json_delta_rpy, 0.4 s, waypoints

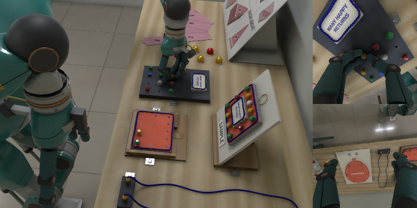R 358 -415 264, 0 0 -100, 0 100 0, 126, tips 0 -75 146, 12 74 147, -12 74 147. L 479 160 33, 0 0 -100, -67 -74 0, 7, tips 0 12 145, 12 -13 146, -12 -11 146. Base. Camera 544 -755 744, -9 73 -68, 99 15 3

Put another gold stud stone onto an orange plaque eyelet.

{"right": {"position": {"x": 0.3, "y": 0.1, "z": -0.1}}, "left": {"position": {"x": -0.1, "y": 0.2, "z": 27.7}, "rotation": {"roll": 0.0, "pitch": 0.1, "yaw": 0.0}, "grip": 0.03, "thumb": {"thumb_x": 0.0, "thumb_y": -1.8, "thumb_z": -0.6}, "index": {"index_x": 0.0, "index_y": 0.9, "index_z": -0.1}, "middle": {"middle_x": 0.0, "middle_y": 1.3, "middle_z": -0.4}}, "base": {"forward": 0.0, "left": 0.1, "turn_left": 0.0}}
